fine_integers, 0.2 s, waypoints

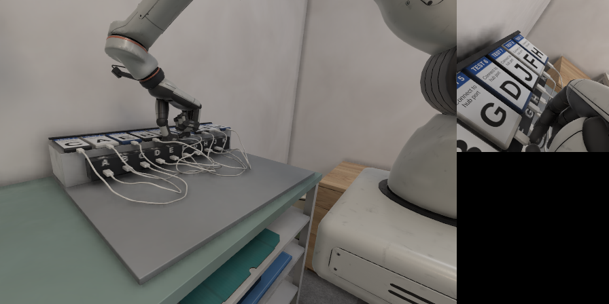R 671 13 94, -2 -5 -100, -2 -100 5, 0, tips 24 58 154, 26 80 157, 9 62 99, -14 58 88, -30 57 79. Base. Camera 123 427 254, 62 -74 -27, -76 -65 5
67131,1334,9354,30884,-254,-243,0,2447,5846,15449,2640,7953,15665,934,6166,9872,-1419,5763,8780,-3023,5683,7934,0,0,0

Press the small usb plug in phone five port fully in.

67422,1190,9452,30879,-236,-261,0,2523,6142,15321,2633,7570,15461,932,6176,9919,-1431,5774,8882,-2960,5604,8052,-2,0,0
